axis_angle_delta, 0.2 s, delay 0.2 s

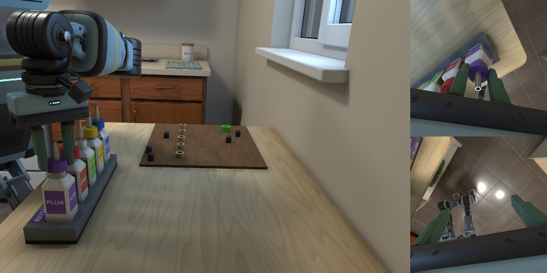R 358 -279 1041, 0 0 -100, 0 -100 0, 110. L 553 -56 925, 0 0 -100, -15 -99 0, 33. Base. Camera 1062 -317 1153, -56 76 -32, 80 60 4

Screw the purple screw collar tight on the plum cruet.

right position: 0.0 0.0 0.0
left position: 0.0 0.0 -0.2; rotation: 0.05 -0.09 -0.99 0.8; gripper: 4.4
base: 0.0 0.0 0.0
